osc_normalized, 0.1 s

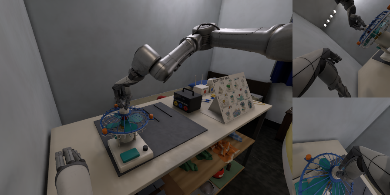R 628 -15 244, 0 0 -100, 98 21 0, 0, tips 17 39 134, 17 61 135, 7 47 79, -11 44 70. L 544 256 156, 81 -3 -59, -56 28 -78, 104, tips 9 10 133, 25 -112 135, 7 -113 135, -11 -113 131. Base. Camera 210 315 507, 60 -69 -39, -76 -65 -1

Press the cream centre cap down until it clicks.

[0.001, 0.000, -0.018, 0.000, 0.000, 0.000, 1.00, -0.004, -0.065, 0.030, -0.010, 0.066, 0.024, 0.001, 0.000, 0.010, 0.001, 0.001, 0.010, 0.000, 0.000, 0.000, 0.000, 0.000, 0.000, -1.00, 0.000, 0.000, 0.000, 0.000, 0.000, 0.000, 0.000, 0.000, 0.000, 0.000, 0.000, 0.000, 0.000, 0.000, 0.000]
